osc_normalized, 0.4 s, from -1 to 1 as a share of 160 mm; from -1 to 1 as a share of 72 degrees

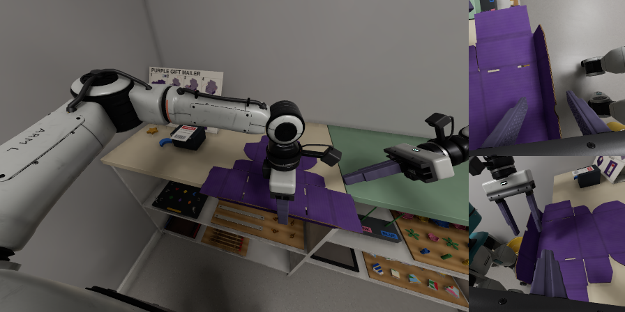R 503 -213 991, -20 82 -53, 92 -3 -39, 0. L 410 -52 936, 0 -20 -98, -100 2 0, 75. Base. Head 15 42. Camera 151 21 1329, 72 19 -67, 26 -97 0

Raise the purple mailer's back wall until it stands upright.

[0.179, -0.113, -0.021, 0.053, 0.109, -0.017, 1.00, 0.020, 0.000, -0.166, 0.000, 0.000, 0.000, -0.18, 0.000, 0.000, 0.000, 0.000, 0.000]
